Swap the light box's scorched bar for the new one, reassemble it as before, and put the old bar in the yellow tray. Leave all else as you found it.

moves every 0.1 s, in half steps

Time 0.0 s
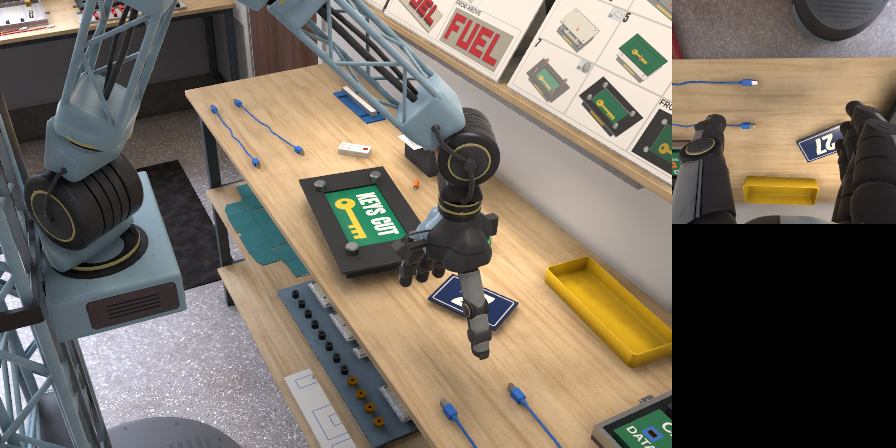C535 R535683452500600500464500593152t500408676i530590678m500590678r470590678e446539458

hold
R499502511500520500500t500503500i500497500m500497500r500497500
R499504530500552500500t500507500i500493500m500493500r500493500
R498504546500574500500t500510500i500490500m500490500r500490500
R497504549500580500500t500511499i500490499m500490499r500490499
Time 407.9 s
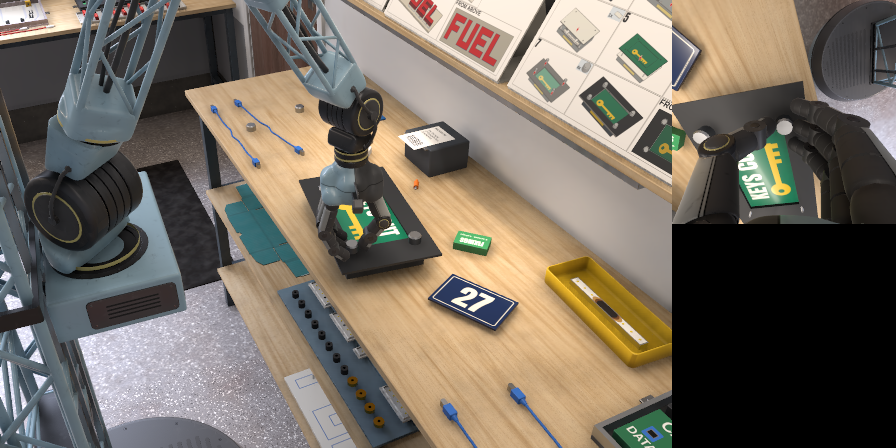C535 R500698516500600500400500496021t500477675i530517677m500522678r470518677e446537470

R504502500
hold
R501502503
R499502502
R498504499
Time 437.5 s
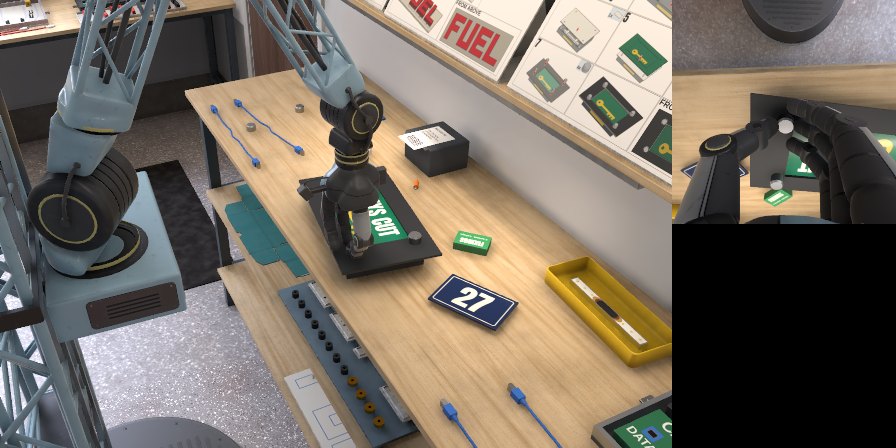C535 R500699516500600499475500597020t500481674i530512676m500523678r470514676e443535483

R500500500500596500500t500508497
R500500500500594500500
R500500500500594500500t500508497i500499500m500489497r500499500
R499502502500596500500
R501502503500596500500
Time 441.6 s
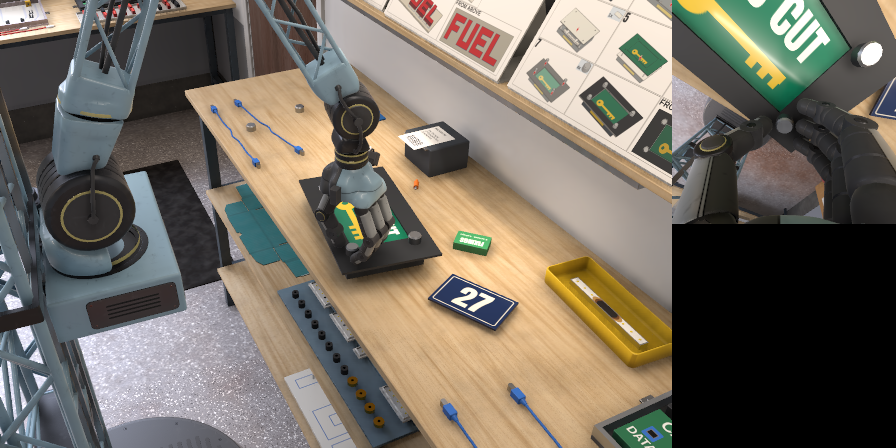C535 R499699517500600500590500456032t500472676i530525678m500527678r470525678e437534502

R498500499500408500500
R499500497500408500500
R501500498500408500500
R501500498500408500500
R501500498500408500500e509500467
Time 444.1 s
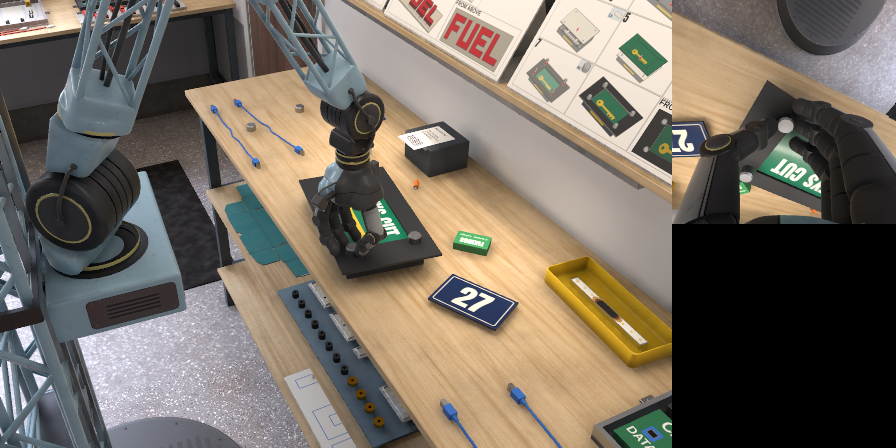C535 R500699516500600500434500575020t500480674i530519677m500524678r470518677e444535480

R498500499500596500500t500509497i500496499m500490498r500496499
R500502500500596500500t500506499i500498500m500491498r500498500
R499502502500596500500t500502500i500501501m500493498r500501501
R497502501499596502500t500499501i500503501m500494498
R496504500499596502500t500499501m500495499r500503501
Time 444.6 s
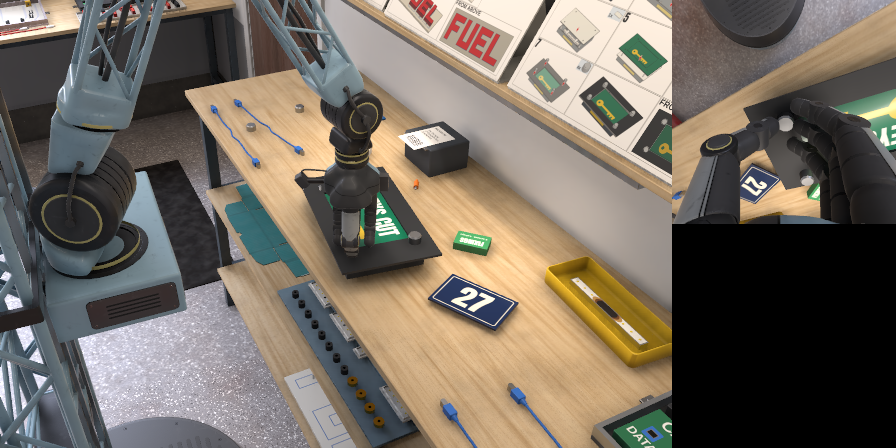C535 R500699516500600500519500598018t500481674i530517677m500523678r470516677e441534488

R497504501500596500500
R499504502500596500500
R499502502500596500500
R499502502500596500500
R499502502500596500500
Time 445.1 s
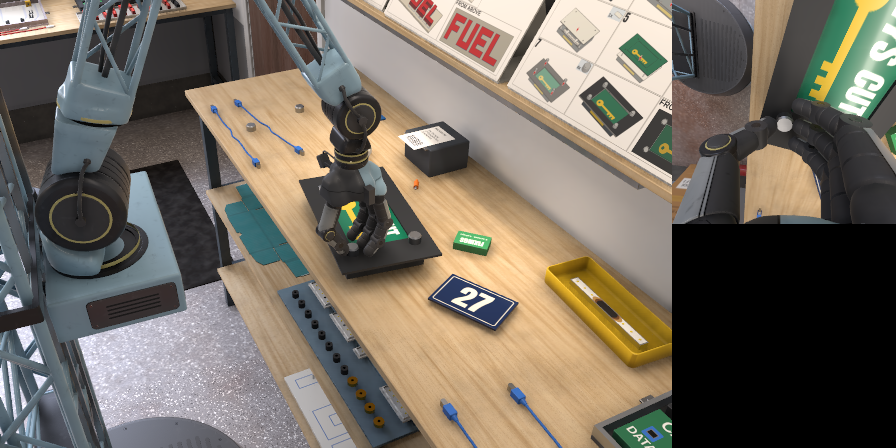C535 R499699516500600500589500545020t500479676i530519677m500522678r470518677e438533495

R499504502500596500500
R499504502500594500500t500504499r500499500
R499502502500594500500
R501502503500596500500
R501504503500596500500
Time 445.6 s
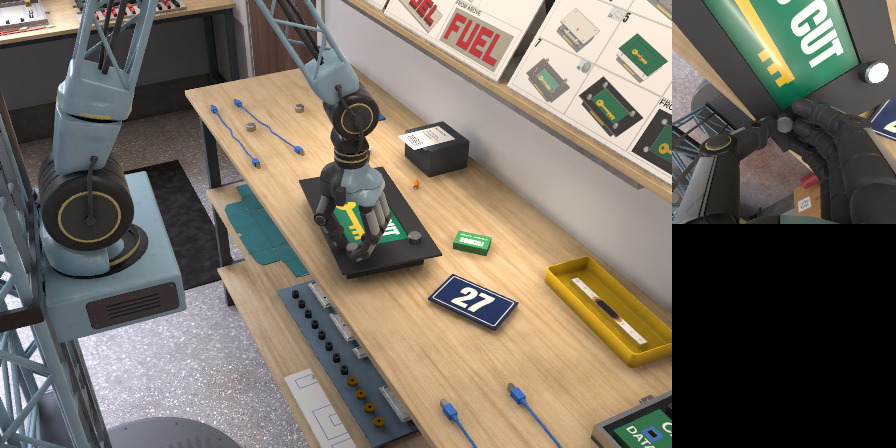C535 R499699517500600500590500457020t500479676i530519677m500522678r470517677e436533502

R502504501500596500500
R500504500500596500500
R500502500500596500500
R501502498500596500500t500505498i500499500m500495499
R501502498500596500500t500506498i500498500m500494498r500499500
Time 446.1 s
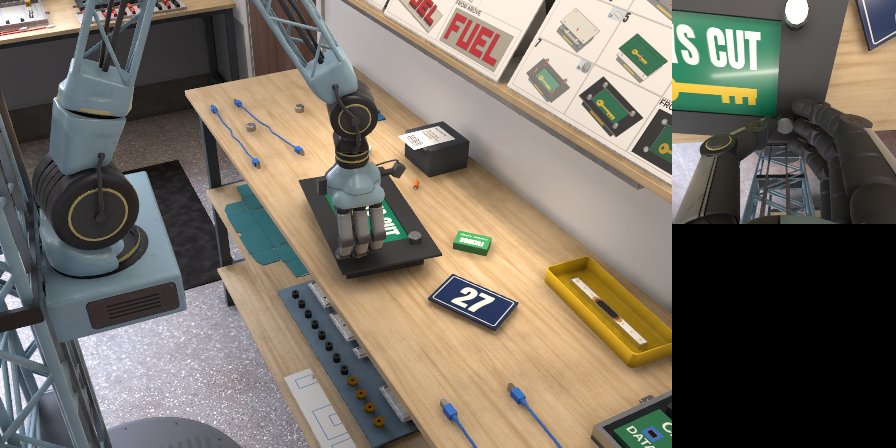C535 R500699517500600500530500405020t500479676i530519677m500523679r470517677e435534509

R500502500500596500500m500493498
R500504500499596502500t500506498i500498500r500498500
R501504498499596502500t500506498m500492498
R501504498500576500500
R498504499500538500500i500499500m500491498
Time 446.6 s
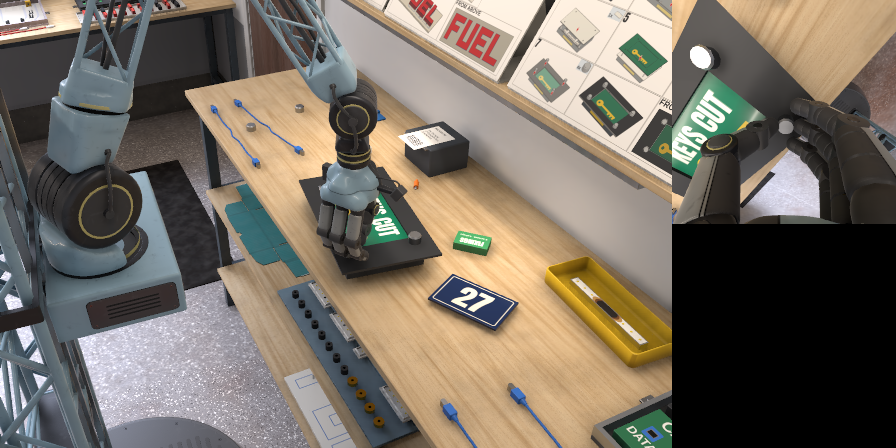C535 R500699517500600500440500420019t500481675i530516677m500523679r470515677e433535516

Rt500506498r500499499
Rt500505499
R497504501500500500500t500504499m500492498
Rr500501500
Rt500503499i500501500
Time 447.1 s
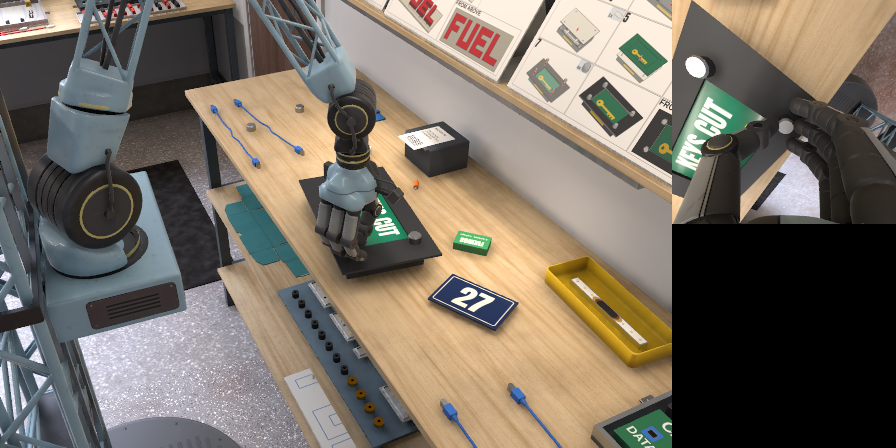C535 R500699517501600500436500423019t500481675i530516677m500523679r470514676e433535517

Rt500502499m500496499
Rt500501500i500500501m500499500r500499500
Rt500499500i500501500m500501500r500499500
Rr500501500
Rt500499500m500501500
Rt500498500i500502500r500502500
Rt500495500i500505500m500504500r500505500
Rt500490500i500509501m500506499r500510501
R500500500t500489501i500509501m500504499r500510501
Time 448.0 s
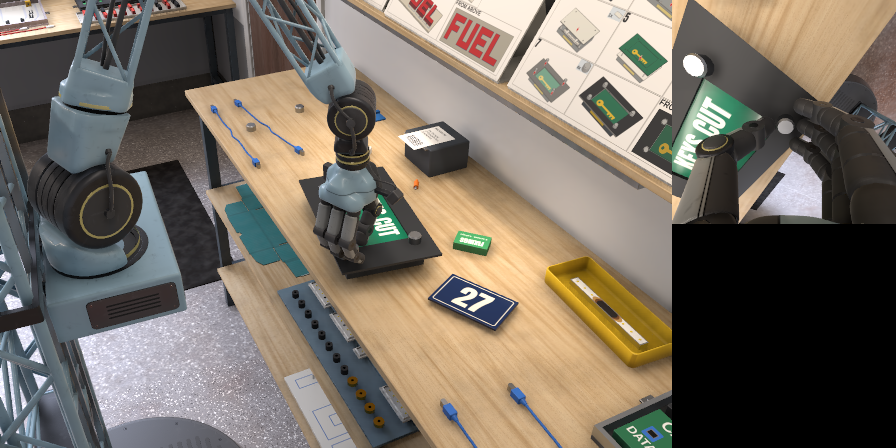C535 R500699517500600500436500423032t500474675i530523677m500529679r470521677e433536517

Rt500493501m500501499r500508501
Rt500498501m500498500
Ri500502500m500498500
R500490500500498500500i500502500m500499500r500502501
R500466500500494500500
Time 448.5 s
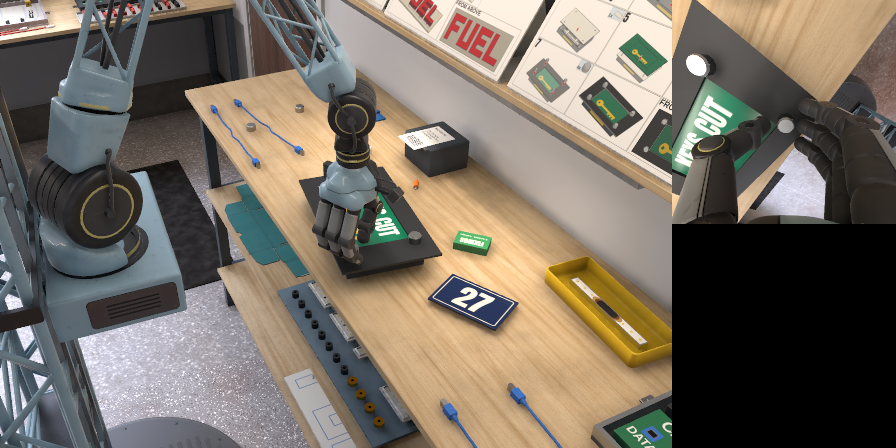C535 R500698517500600500437500422035t500470676i530528678m500528678r470528678e432535516

R497454505500488500500
R491464520500482500500t500499500
R481482544499474502500
R472494573499464502500
R462500595500456500500
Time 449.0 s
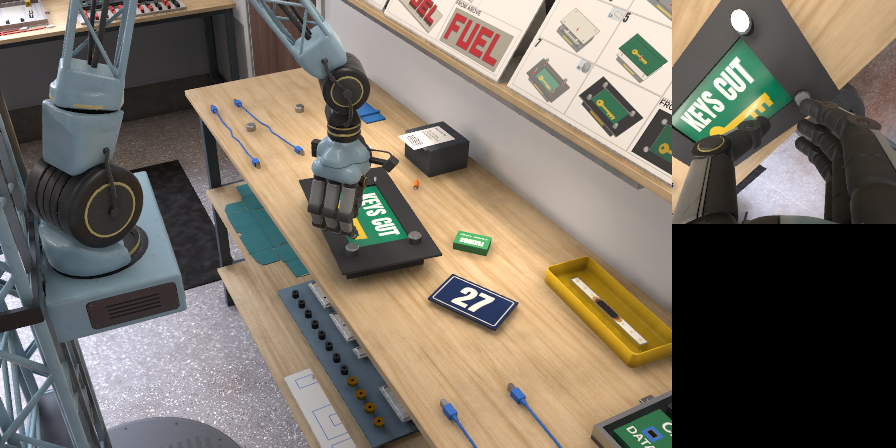C535 R495691529500600500458500409036t500469676i530529678m500528678r470528678e424532514

R456500607500450500500
R454500611500446500500
R456500612500446500500
R456500612502446501500
R455500614502446501500
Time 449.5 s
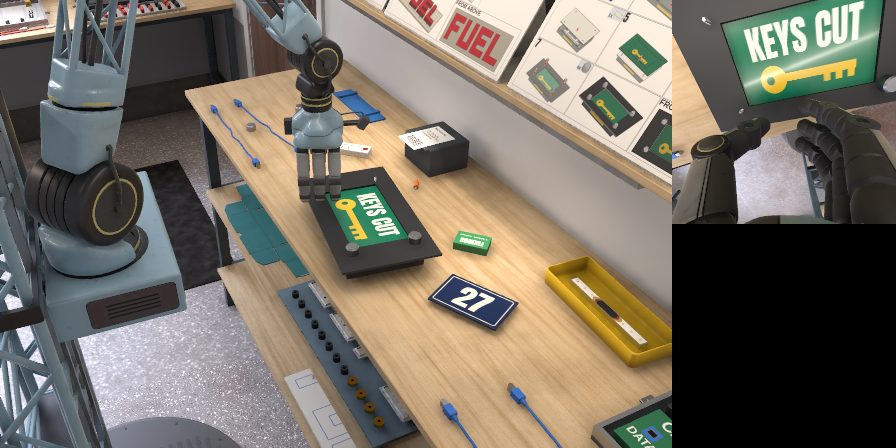C535 R483691559500600499508499400036t500469676i530529678m500528678r470528678e419533520

R454500611502446501500
R454500611502446501500
R456500612502448501500
R456500612502448501500
R456500612502446501500
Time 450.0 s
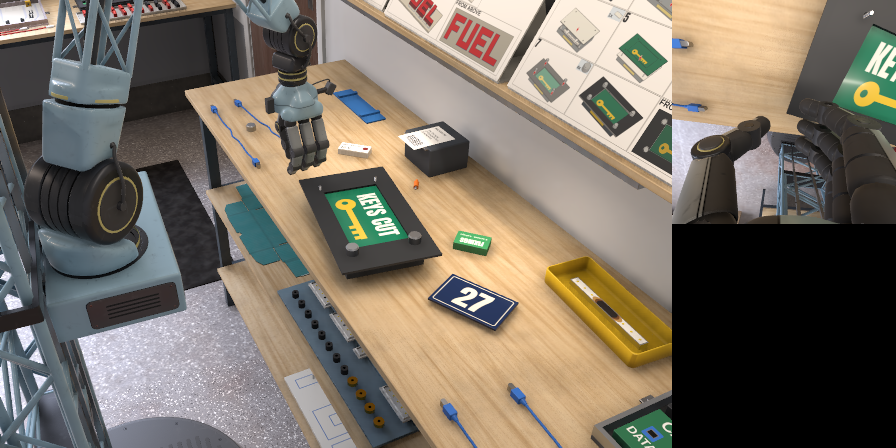C535 R471691587501600499551499414036t500469676i530529678m500528678r470528678e418536531

R456500612502446501500
R454500611502446501500
R453500613502446501500
R454500611502448501500e514526544
R456502612502448501500e515530547
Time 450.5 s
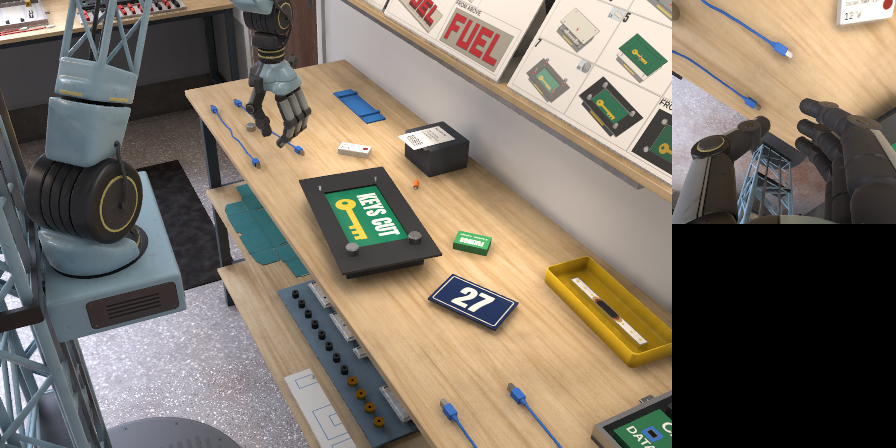C535 R457691620501600499589499455036t500469676i530529678m500528678r470528678e419542543

R458500611502446501500e511532552
R456500612502446501500e508536553
R454500611502448501500
R454500611502448501500
R456500612502446501500
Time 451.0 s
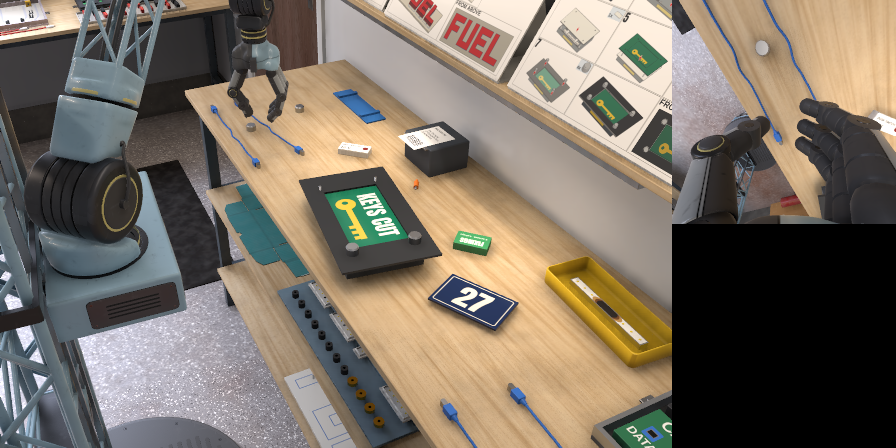C535 R446691648500600499600500499036t500469676i530529678m500528678r470528678e421553559

R457502610502446501500
R461514601502450501500
R467536579502456501500
R480554552502462501500
R491560524504468500500
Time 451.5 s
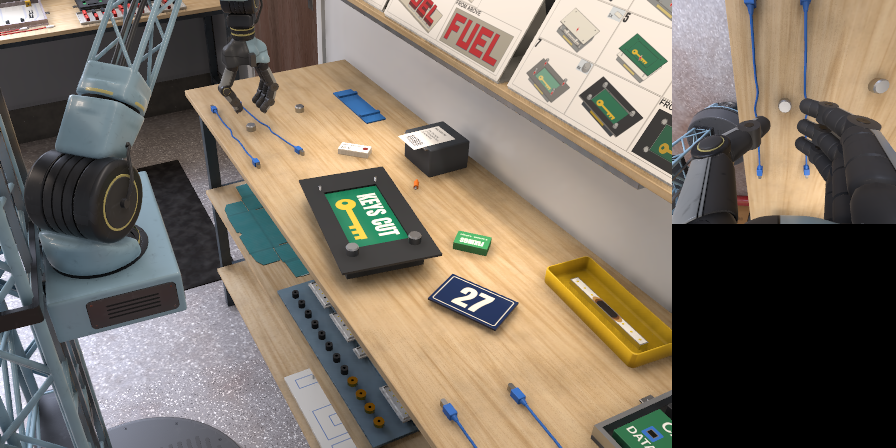C535 R436700672500600498589501546036t500469676i530529678m500528678r470528678e423568575

R497550507504476500500
R501524498
hold
R501498498
R500500500500500500500
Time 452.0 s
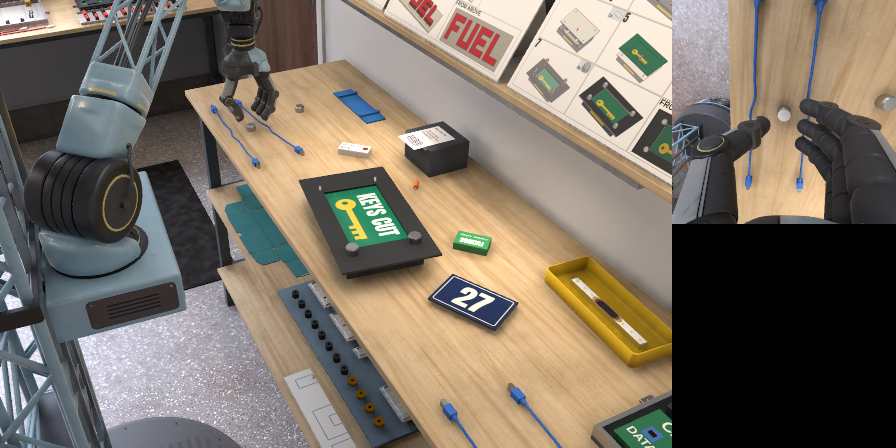C535 R436705673500600500585500552036t500469676i530529678m500528678r470528678e424571577

R500500500
hold
R499508497t500501500i500499500m500499500r500499500
R498528499
R496540500
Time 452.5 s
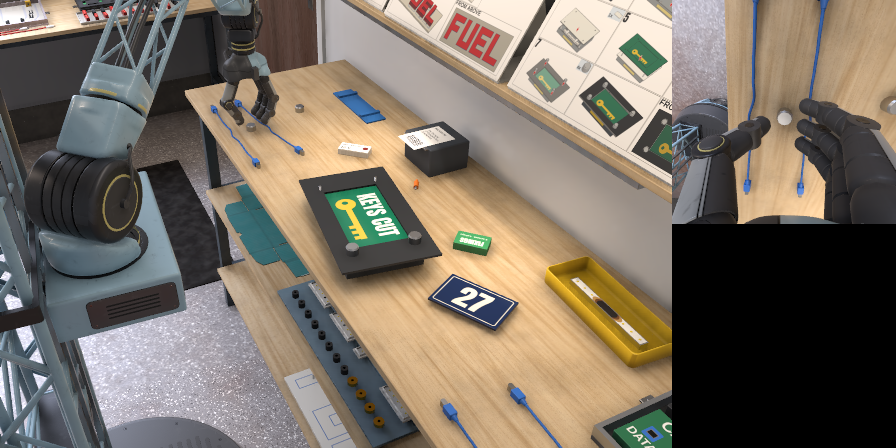C535 R435708673500600500585500553035t500469676i530528678m500528678r470528678e424573578

R497538501
R498528499
hold
R501502498
Rt500502500i500499500m500498500r500498500
Rt500506500i500496500m500495500r500495500
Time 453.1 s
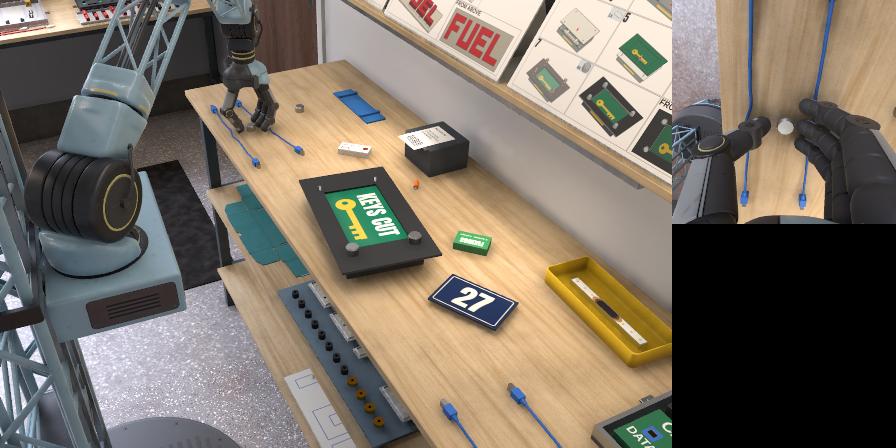C535 R435713673500600500585500553033t500470676i530527678m500527678r470527678e424575580

Rm500495500
Rt500506500i500495500m500495500r500494500
Rt500506500i500495500m500495500r500494500
hold
Rt500502499i500501500m500499499r500499499
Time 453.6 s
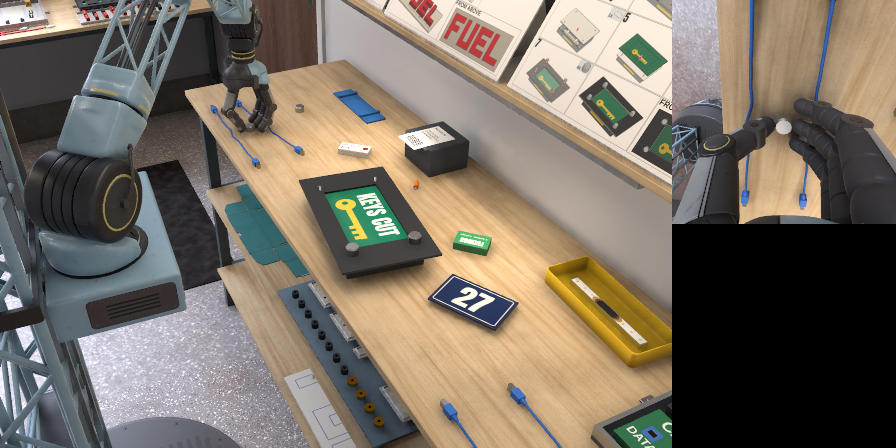C535 R435713673500600500585500553023t500475677i530521678m500522679r470519678e425575580

Rt500504498i500500499m500498499r500500499
Rt500507497i500499499m500496498r500499499
hold
hold
Rr500499500
Rm500495499
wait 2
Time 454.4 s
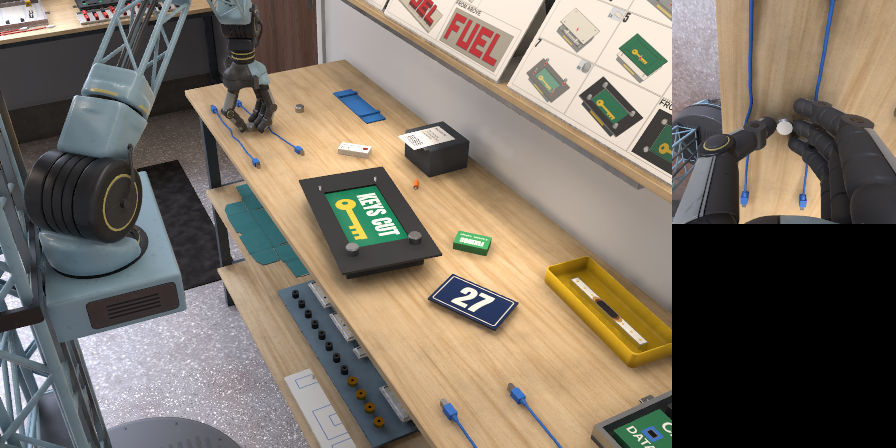C535 R435713673500600500585500553021t500477675i530520677m500522678r470518677e425575580

R502482501500486500500
R500458500500470500500
R501426498500450500500
R503408493500434500500
R513416477500432500500
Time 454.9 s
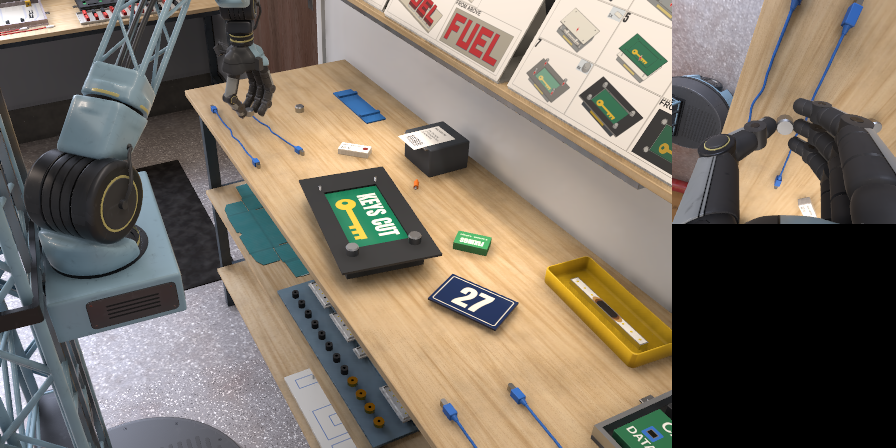C535 R435700672500600500561500579021t500478675i530520677m500522678r470518677e428569574

R522440453500436500500
R535468426500430500500
R545488406499422502500
R550498395499420502500
R550500395498420499500
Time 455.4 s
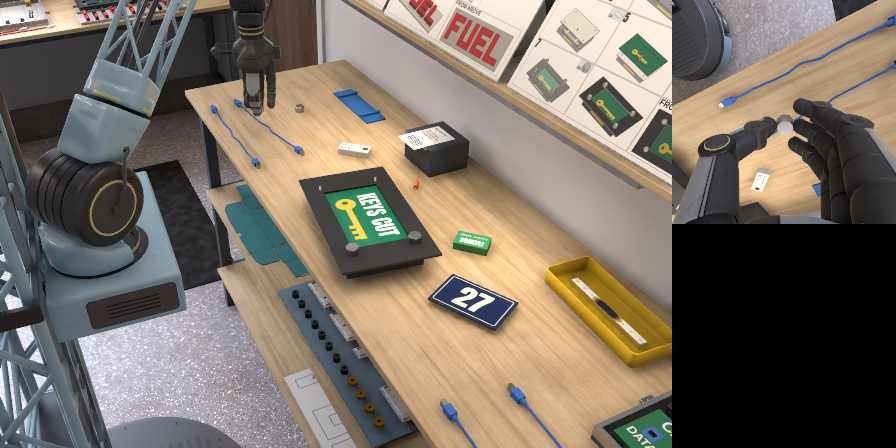C535 R445691652500600501497499600021t500478675i530520677m500522678r470518677e439557555

R546500398498420499500
R547500401497422501500e550478422
R546502402497424501500e550482422
R545502404499426502500
R543500410500428500500
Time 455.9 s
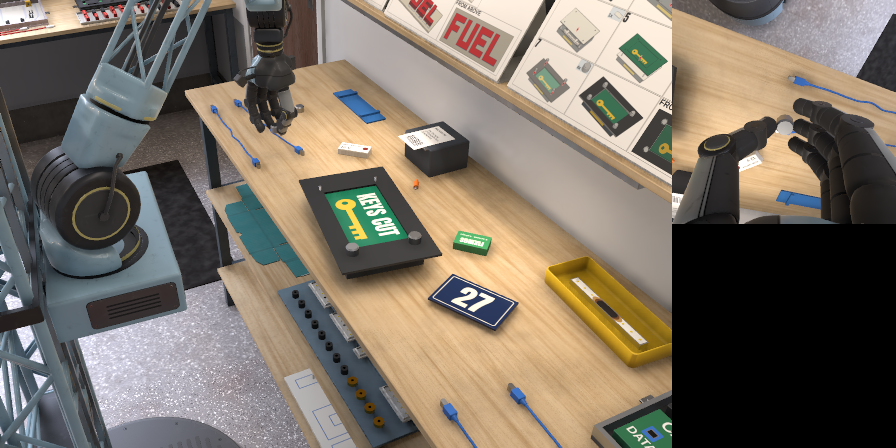C535 R457692628500600500435500576021t500478675i530520677m500522678r470518677e451551534

R543500410498430499500
R542500411497432501500t500504499i500499500m500493498r500499500
R541500413497432501500
R540500415500432500500
R539500417500434500500
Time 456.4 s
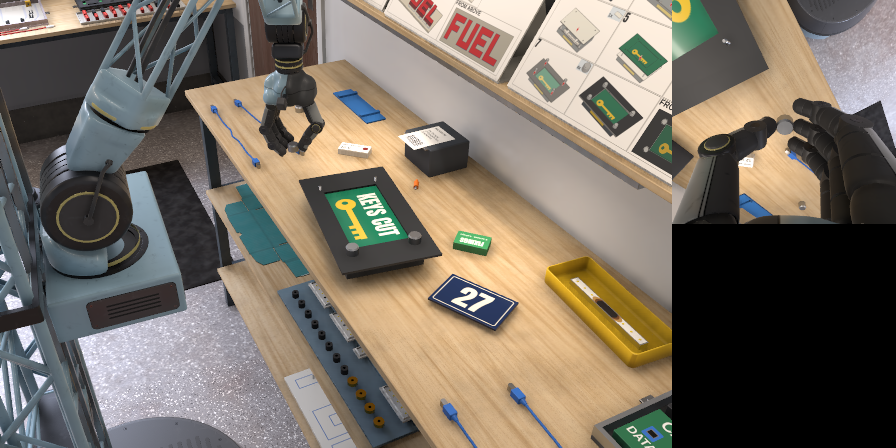C535 R469691602500600501401500514021t500478675i530519677m500522678r470517677e459547513

R539502417498436499500
R539502419498436499500
R538500420497438501500
R533500430499446502500
R527502442500456500500
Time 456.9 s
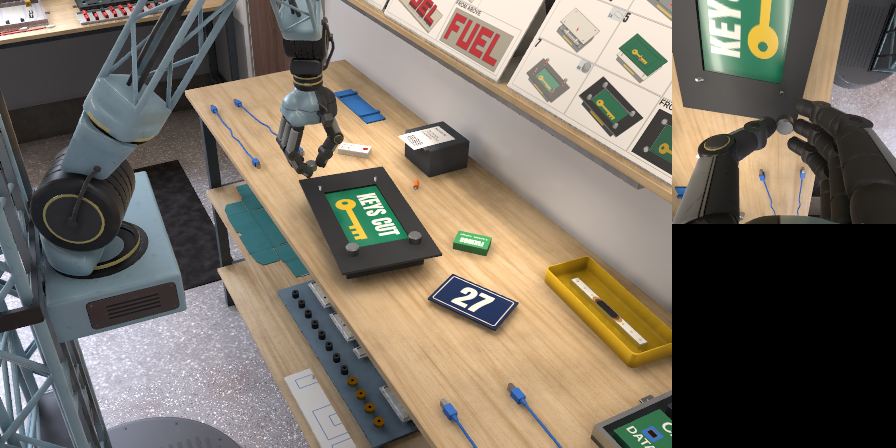C535 R479691582500600500408500461021t500478675i530519677m500522678r470517677e464547494

R515500467498474499500
R505500489498490499500
hold
hold
R506514492
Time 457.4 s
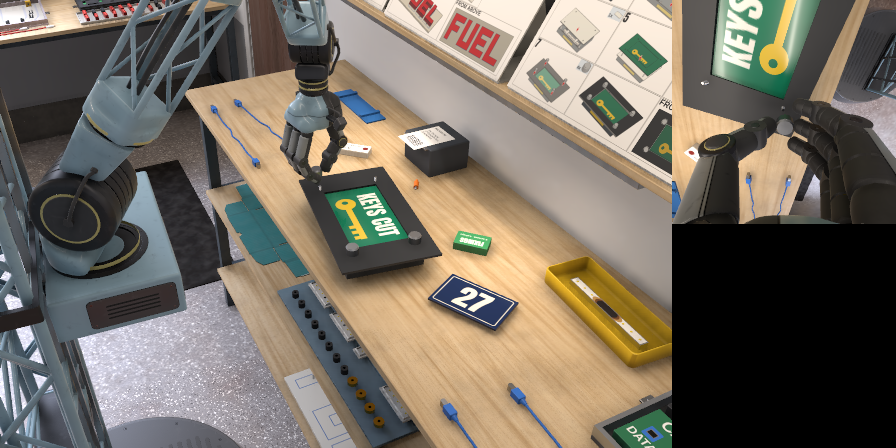C535 R482692576500600500416500446021t500478675i530519677m500522678r470517677e465547490

R512528488
R511530492
R506520496
R502510501
R502504501
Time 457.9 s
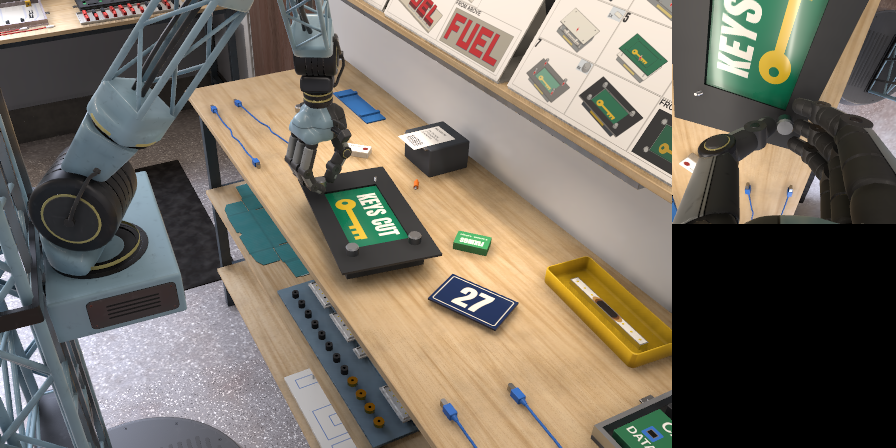C535 R484698574500600500416500446021t500478675i530519677m500522678r470517677e468550491

R500502500
hold
R498500499
R496500498
R499502497
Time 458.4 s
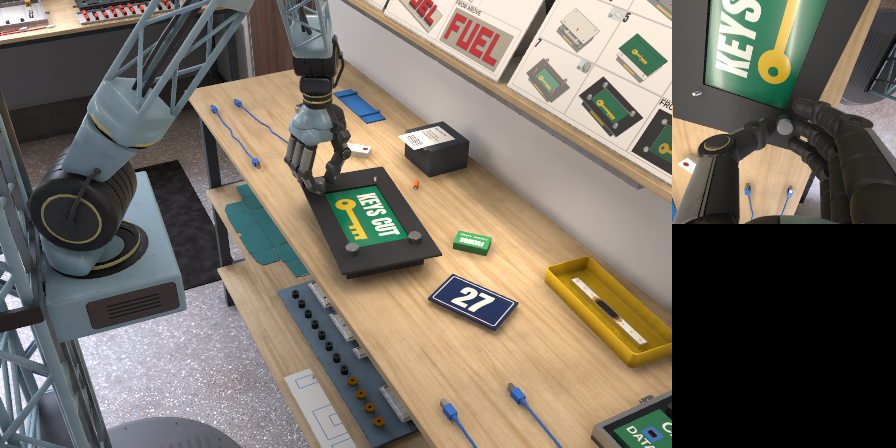C535 R484698574500600500416500446021t500478675i530519677m500522678r470517677e468550491

hold
R503500499
R504500502
R502502501
R498504499m500492497
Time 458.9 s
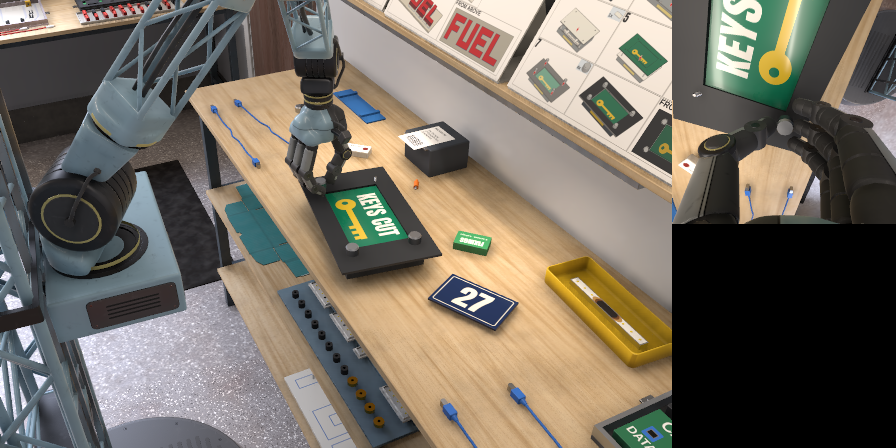C535 R484698574500600500416500446021t500478675i530519677m500522678r470517677e469550491

R498504499
R500504500
hold
hold
hold
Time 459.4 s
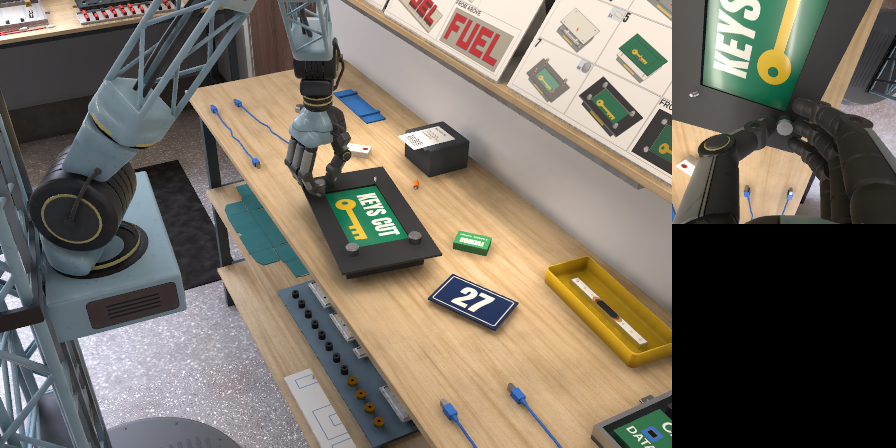C535 R484699574500600500416500446021t500478675i530519677m500522678r470517677e469551492

R501498498500544500500t500508498i500498500m500491497r500498499
R500496500500586500500t500510497i500496499m500489497r500497499
R500496500500600500500
R500498500500600500500m500488496r500497499
R500498500500600500500t500509497m500487496
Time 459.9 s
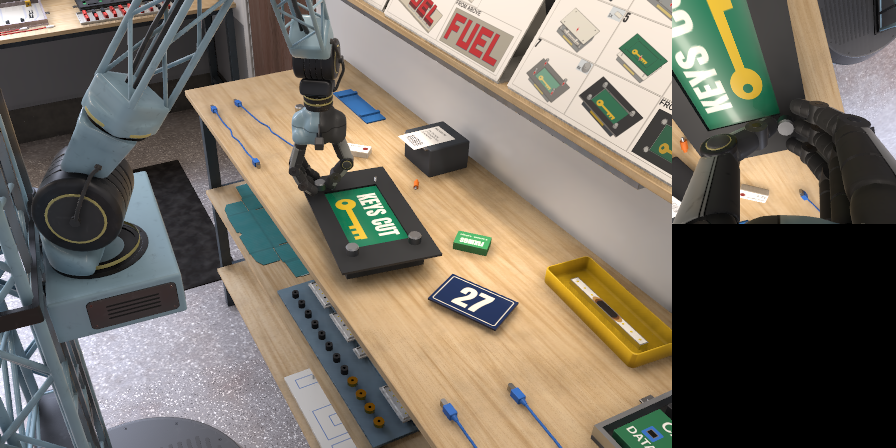C535 R484699574500600500401500513020t500479675i530516676m500523678r470514676e461545499

R500496500500600500500i500499500
R500498500500600500500
R500498500500600500500
R499498502500600500500t500507498
R499498502500598500500m500487496
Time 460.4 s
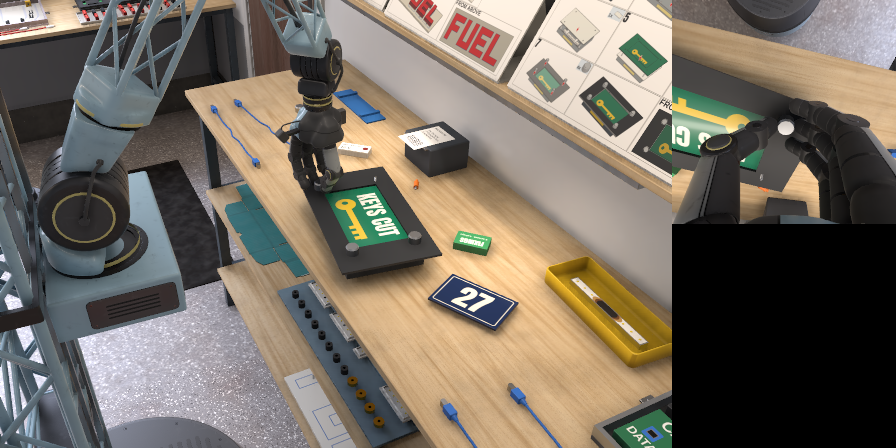C535 R484699574500600500453500588020t500479675i530515676m500523679r470513676e451541507

R499498502500596500500t500506498
R499498502500596500500i500501500m500489496r500501500
R500498500500596500500t500506498r500501501
R502498501500596500500i500501501
R501498503500596500500
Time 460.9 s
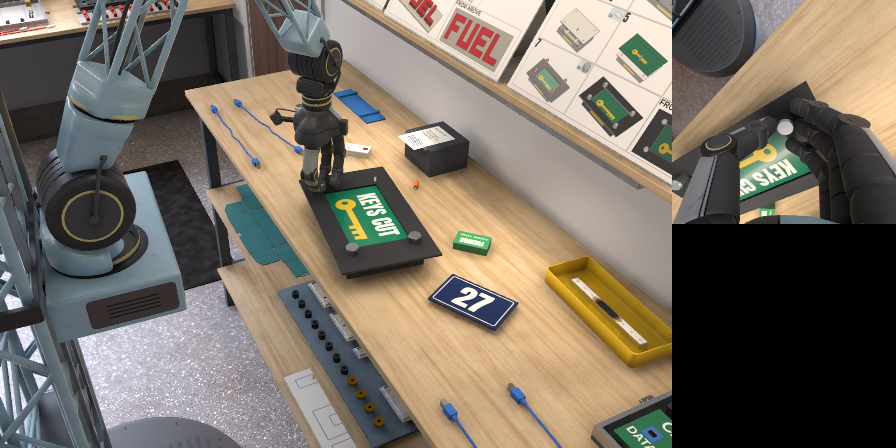C535 R483699574500600500533500595021t500479676i530516676m500522679r470514676e443539514

R502498501500596500500m500489496
R502498501500596500500t500506498
R502498501500596500500i500501500m500491497r500501500
R500500500500594500500t500505498e480498519
R500500500498594499500
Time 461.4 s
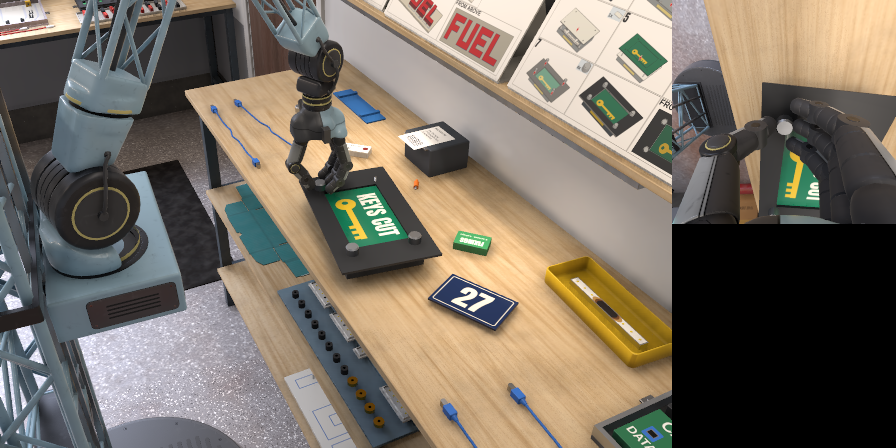C535 R483699575499600500595501532021t500478676i530517677m500522678r470514677e437538521

R500498500498596499500m500490497
R500498500500596500500t500507498i500499500r500499500
R500500500500596500500t500508498m500489497
R502500501500596500500m500489496
R502498501498596499500
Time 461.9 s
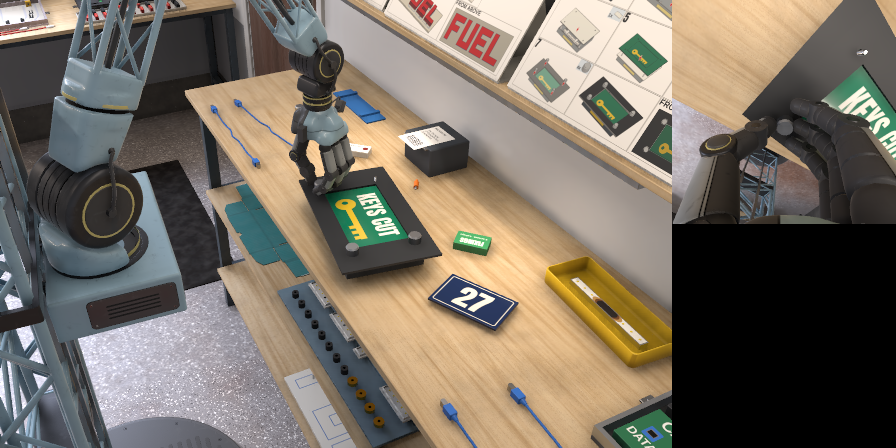C535 R484699575499600500578501438020t500478676i530516677m500522679r470514677e431538527

R501498498498594499500t500507498m500490497
R500500500500594500500t500505498i500501500m500491497r500501500
R500500500500596500500t500504499m500492498
R500500500498596499500t500503499m500493498r500502501
R500500500498572499500t500502499m500496499r500501500
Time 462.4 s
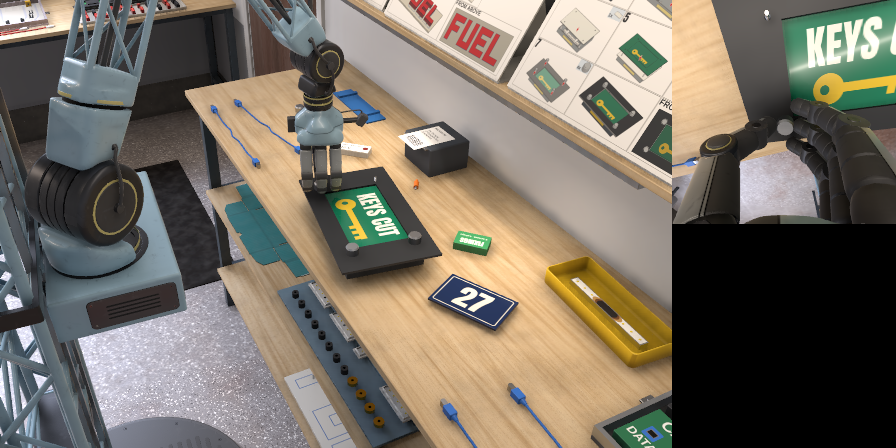C535 R484699575500600500499500400021t500478676i530517677m500523679r470515677e425539534

R500498500500530500500t500501500i500499500m500499500r500499500
R500498500500494500500t500499500i500499500m500500499r500499500
R500500500500472500500i500501500m500500499r500501500
R499500502500450500500t500499500i500502500m500501500
R498500499500426500500t500498500m500501500r500502500
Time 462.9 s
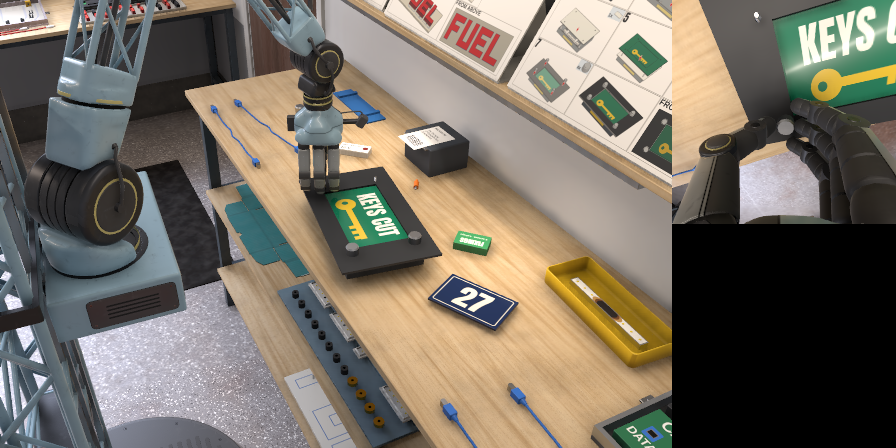C535 R484699575500600500499500400024t500477676i530517677m500524679r470515677e425539534

R498498499500410500500t500495500i500506500m500504500r500505500
R498498499500404500500i500507500m500505499r500509500e528496469
R500500500500402500500i500506501m500503500r500508501
R501500498502404501500i500504501m500499500r500506501
R498500499502404501500r500503501
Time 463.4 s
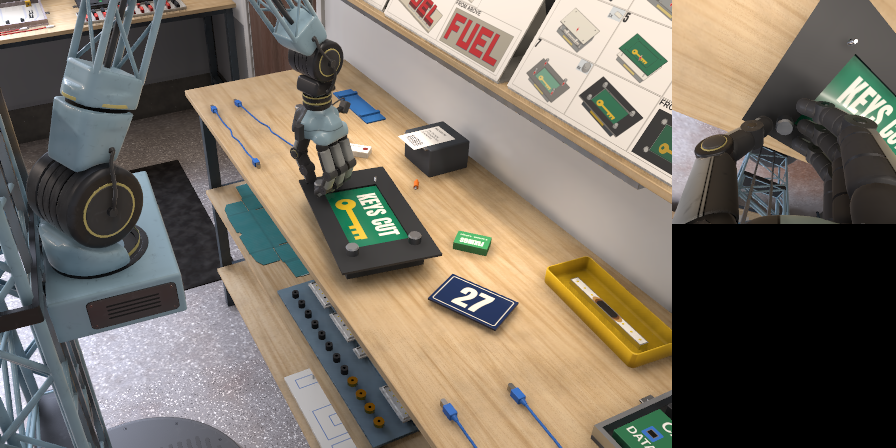C535 R484699575500600500581500442033t500473676i530525678m500529679r470524678e432538527

R499500497500404500500
R499500497500404500500i500501500m500499499
R498500499500404500500r500501500
R499498497500404500500
R499498497500404500500
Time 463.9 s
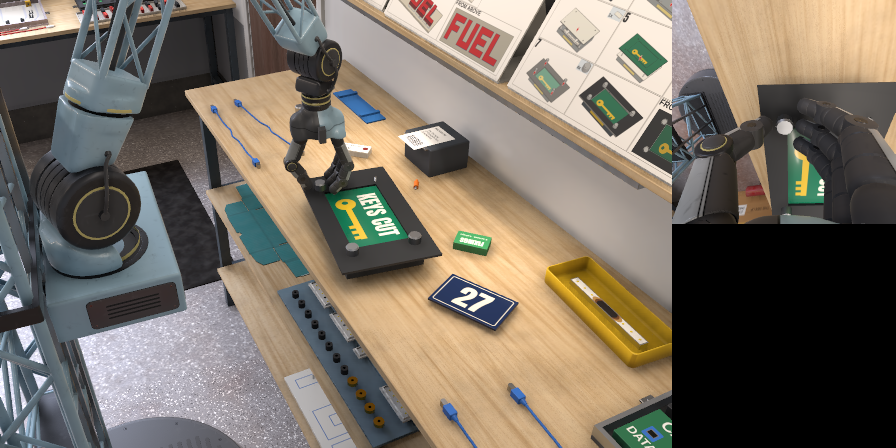C535 R483699575500600499596500529031t500472676i530526678m500526678r470526678e437538520

R501500498502404501500
R501500498502404501500
R501500498500404500500
R501500498500406500500
R503500499500406500500
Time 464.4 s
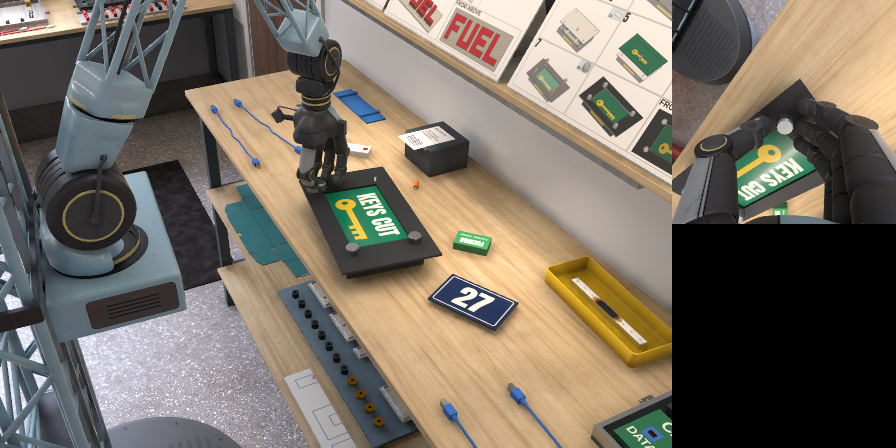C535 R483699574500600500536500593031t500472676i530526678m500526678r470526678e444539514

R504500497500404500500
R501500498500404500500
R500500500500404500500
R502500501500404500500
R503498499500404500500
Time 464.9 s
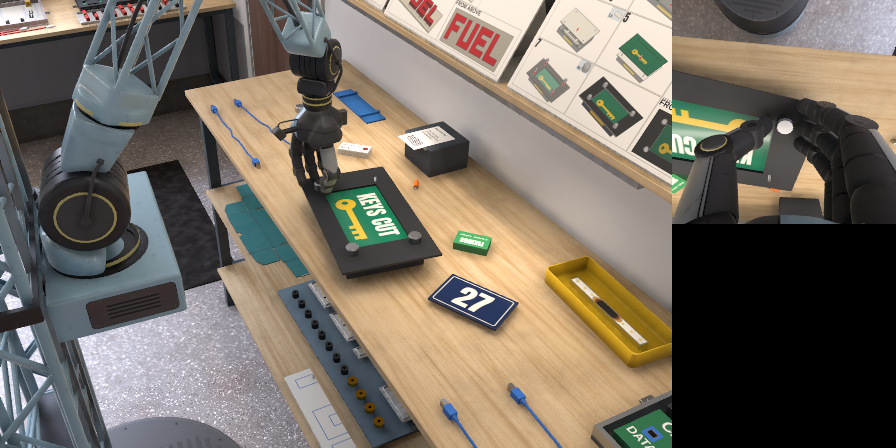C535 R484699574500600500448500585031t500472676i530526678m500526678r470526678e451541507

R503500499500402500500
R502500501500402500500e541518464
R501500503500400500500
R502500501500400500500
R500500500500400500500t500504499i500497500m500498500r500497500
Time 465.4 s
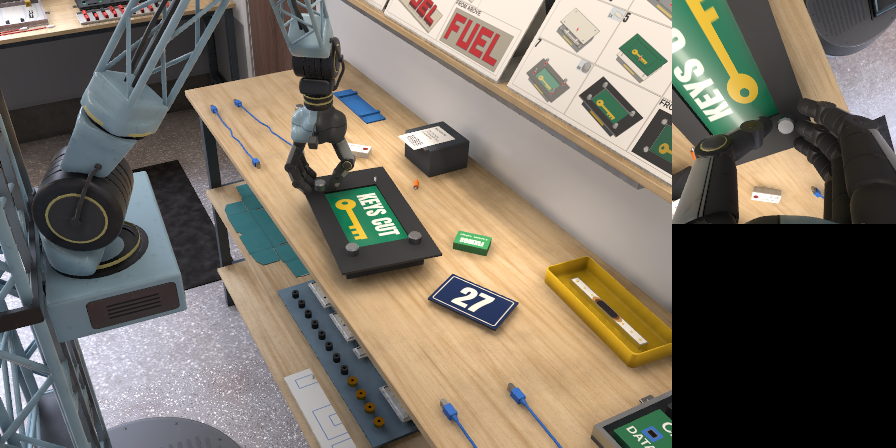C535 R484699574500600500401500517031t500472676i530526678m500526678r470526678e462546498

R500500500500400500500t500506499i500495500m500496500r500495500
R499500502502408501500
R499500502502442501500t500505500i500495500m500496500r500495500
R500500500500480500500t500501500i500500499m500499500r500500499
Rt500504498i500499499m500498499r500499499
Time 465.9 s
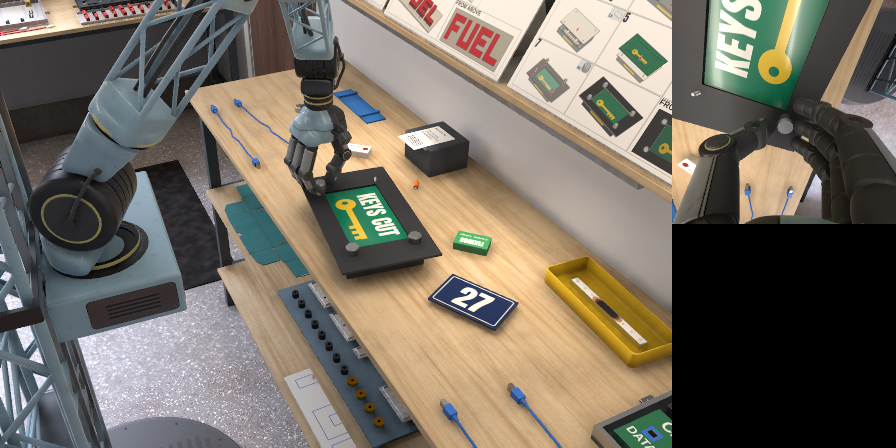C535 R484699575500600500416500446023t500478676i530520678m500524678r470520678e470551491

Rt500508497i500497499m500495499r500497499
R501502498500508500500t500510496i500496499m500494498r500495499
R501502498500542500500r500496499
R499500497500580500500t500509497i500496499m500492498r500496499
R498500499500598500500
